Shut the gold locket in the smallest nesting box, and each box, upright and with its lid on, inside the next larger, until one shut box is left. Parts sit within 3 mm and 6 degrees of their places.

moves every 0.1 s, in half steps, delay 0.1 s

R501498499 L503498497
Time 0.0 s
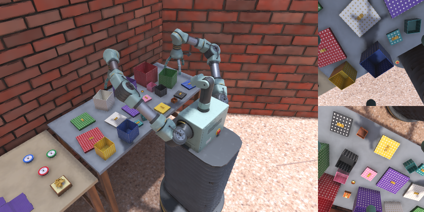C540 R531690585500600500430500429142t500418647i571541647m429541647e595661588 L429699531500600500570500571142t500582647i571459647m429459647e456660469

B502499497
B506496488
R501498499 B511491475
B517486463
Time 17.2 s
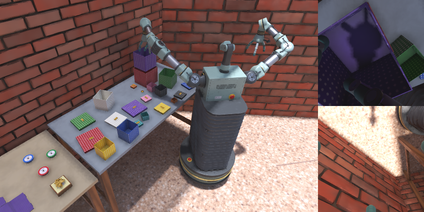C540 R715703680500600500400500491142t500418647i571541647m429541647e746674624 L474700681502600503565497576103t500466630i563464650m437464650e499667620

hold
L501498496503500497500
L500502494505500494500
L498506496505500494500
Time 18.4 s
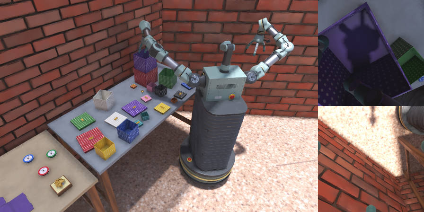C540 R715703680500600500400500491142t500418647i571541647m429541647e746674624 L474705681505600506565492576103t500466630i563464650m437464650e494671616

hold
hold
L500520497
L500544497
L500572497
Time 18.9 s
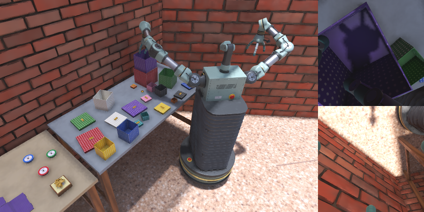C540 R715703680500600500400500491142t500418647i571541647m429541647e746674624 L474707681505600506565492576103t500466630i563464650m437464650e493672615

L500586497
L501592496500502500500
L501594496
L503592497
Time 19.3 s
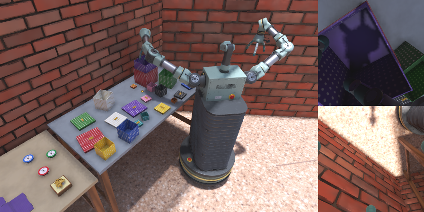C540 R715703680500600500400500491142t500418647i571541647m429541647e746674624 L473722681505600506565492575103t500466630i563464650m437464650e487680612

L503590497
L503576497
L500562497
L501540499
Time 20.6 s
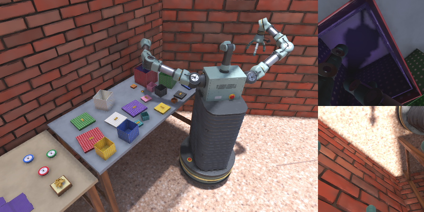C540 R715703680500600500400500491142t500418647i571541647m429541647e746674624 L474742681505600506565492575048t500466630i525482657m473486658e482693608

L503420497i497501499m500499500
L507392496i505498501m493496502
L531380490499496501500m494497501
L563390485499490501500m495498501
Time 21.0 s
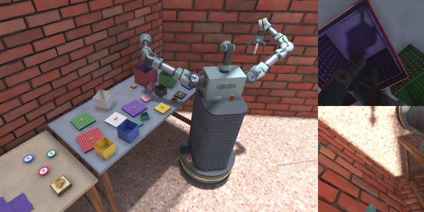C540 R715703680500600500400500491142t500418647i571541647m429541647e746674624 L474729681505600506565492575027t500466630i512488655m488494655e484687610

L598434480496484502500m496498501
L622482475494480503500
L636522471494480503500m496497501
L638542470494478503500m498498500
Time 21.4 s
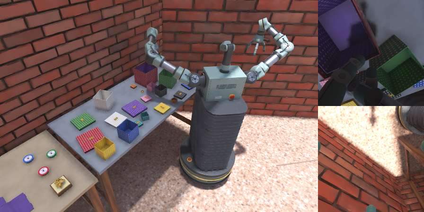C540 R715703680500600500400500491142t500418647i571541647m429541647e746674624 L491719678503600504558495581028t500466630i513488655m487493655e486680608

L631546472496480502500m497498500
L622544475496480502500m498499500
L605536478496484502500
L587530480497486500500
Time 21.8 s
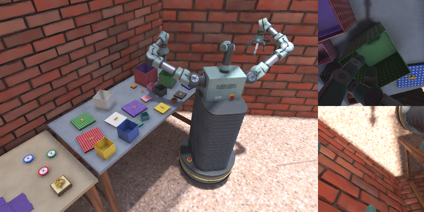C540 R715703680500600500400500491142t500418647i571541647m429541647e746674624 L513727674500600502548498588026t500466630i513488655m489494655e485684609

L563520485497490500500
L543514489499492499500
hold
L510502495
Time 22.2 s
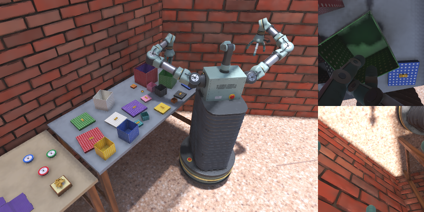C540 R715703680500600500400500491142t500418647i571541647m429541647e746674624 L524731672500600500543500590026t500466630i513488655m490495655e486685613

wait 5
L499498499
hold
hold
L499496499
hold
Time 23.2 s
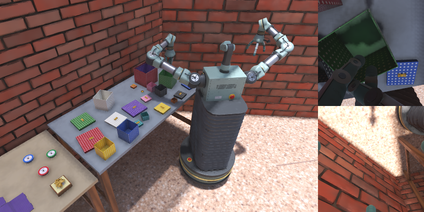C540 R715703680500600500400500491142t500418647i571541647m429541647e746674624 L524731672500600500542500591026t500466630i513488655m490495655e486686614

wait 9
Lt500505505i503498501m492496502
Lt500530519i518491502m478487503
Lt500562526i539481499m459476500
Lt500587517i545478495m453472494
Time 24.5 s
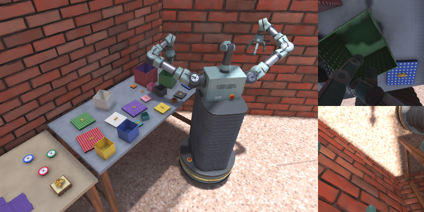C540 R715703680500600500400500491142t500418647i571541647m429541647e746674624 L524731672500600500543500591028t500475637i517486656m484491656e486686614

Lt500585499i539481491m457474490
Li527486491
Lt500528491m484491492
Lm493496496
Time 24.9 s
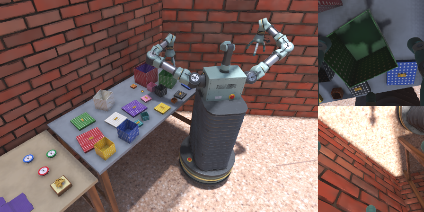C540 R715703680500600500400500491142t500418647i571541647m429541647e746674624 L524731672500600500543500591130t500573651i563463650m436463651e486686614

hold
Lt500495502i498501501m501501501
Lt500467510i488506505m513508506
Lt500434508i468516510m533519510
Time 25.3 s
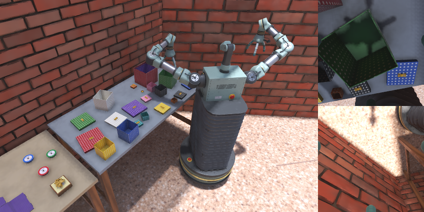C540 R715703680500600500400500491142t500418647i571541647m429541647e746674624 L524731672500600500543500591142t500581647i570459647m430459647e486686614

Lt500411492i449525507m544526508
Lt500417474i459520504m541524503
Lt500449476i475512500m525515500
hold
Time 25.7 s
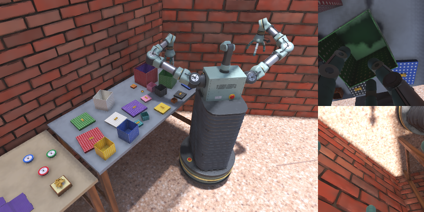C540 R715703680500600500400500491142t500418647i571541647m429541647e746674624 L524731672500600500543500591037t500490646i528480657m469483657e486686614

Lt500493494i492504499m506504499
Lt500497497i493504499m505503499
hold
hold
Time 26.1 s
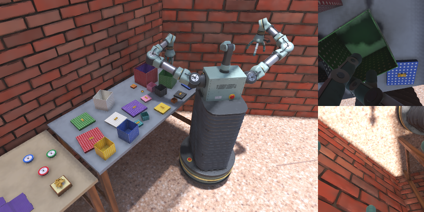C540 R715703680500600500400500491142t500418647i571541647m429541647e746674624 L524731672500600500542500591033t500467630i516486656m482491656e486686614

hold
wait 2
L500514497
L500532497
L500552497
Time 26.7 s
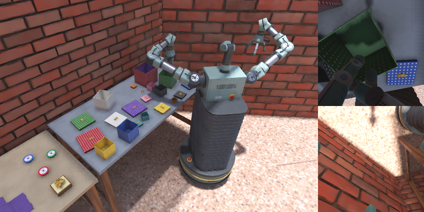C540 R715703680500600500400500491142t500418647i571541647m429541647e746674624 L524731672500600500542500591030t500467630i513488656m484492655e486686614

L499562499
L499562499
L500552497
L500538497
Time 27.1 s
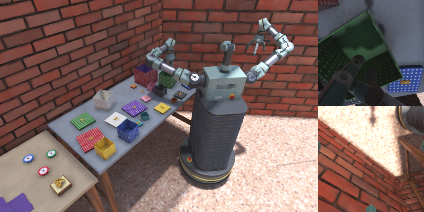C540 R715703680500600500400500491142t500418647i571541647m429541647e746674624 L524741672500600500542500591030t500467630i513488656m484492655e484691614

L500524497
L500512497
L500504497
hold
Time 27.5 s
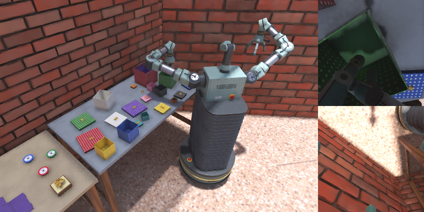C540 R715703680500600500400500491142t500418647i571541647m429541647e746674624 L524747672500600500543500590030t500467630i513488656m484492655e484694614

hold
Li507501501m495496500
hold
Li507500501
Li506498500m490494502
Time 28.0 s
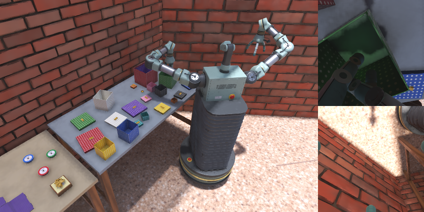C540 R715703680500600500400500491142t500418647i571541647m429541647e746674624 L524747672500600500543500591034t500467630i517489656m482490655e484694614

Li505497500m488493502
Li505497500m489494501
Li508496500m492496500
Li509495500m492496500
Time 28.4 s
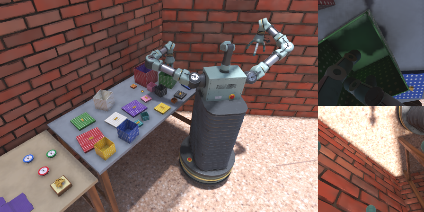C540 R715703680500600500400500491142t500418647i571541647m429541647e746674624 L524747672500600500543500591047t500467630i523486656m471483657e484694614

Li509495500m491495500
Li511494500m491495499
Li511493500m492495499
Li511493500m492495499
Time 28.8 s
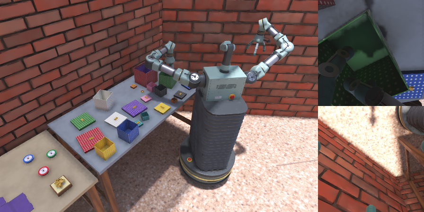C540 R715703680500600500400500491142t500418647i571541647m429541647e746674624 L524747672500600500543500591062t500467630i533481656m461478657e484694614

Li510494499m491494498
Li509495499m491495498
Li508496498m491495498
Li508495498m490494497
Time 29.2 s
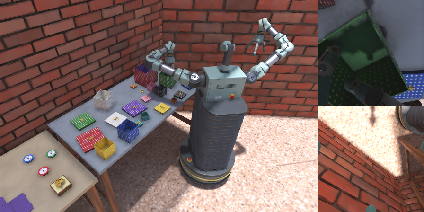C540 R715703680500600500400500491142t500418647i571541647m429541647e746674624 L524747672500600500543500591079t500467630i546473656m451472655e484694614

Li508496498m490494497
Li509495497m490494497
Li509495497m490494496
Li510495497m489495496
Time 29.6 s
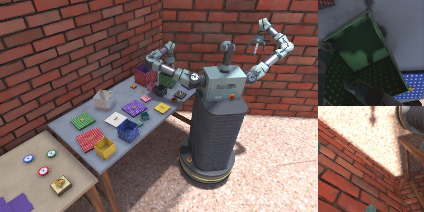C540 R715703680500600500400500491142t500418647i571541647m429541647e746674624 L524747672500600500543500591093t500467630i554469654m442466652e484694614

Li514495496m487496496
Li515497496m485498495
Li517499496m483500495
Li518501496m483501495
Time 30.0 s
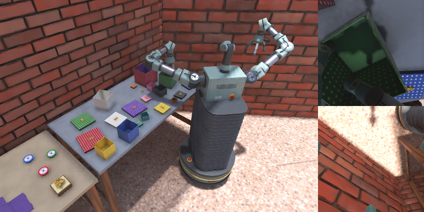C540 R715703680500600500400500491142t500418647i571541647m429541647e746674624 L524747672500600500543500591095t500467630i553466653m441463652e483694614

Lm483501495
L501484499
L501468499
L501434499
